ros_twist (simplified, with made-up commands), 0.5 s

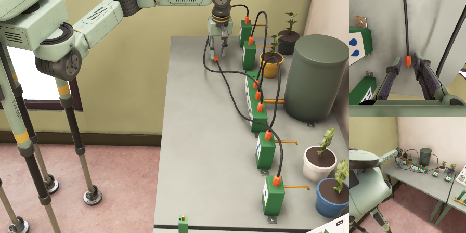R 658 406 49, -3 6 -100, -89 -45 0, 30. Base. Camera 939 -894 905, -25 70 -67, 95 33 -1

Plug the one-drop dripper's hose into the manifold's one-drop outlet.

twist: {linear: {x: -0.002, y: -0.001, z: -0.023}, angular: {x: -0.02, y: -0.01, z: 0.00}}
gripper: {position: 0.030}
cmd_vel: {linear: {x: 0.000, y: 0.000}, angular: {z: 0.000}}
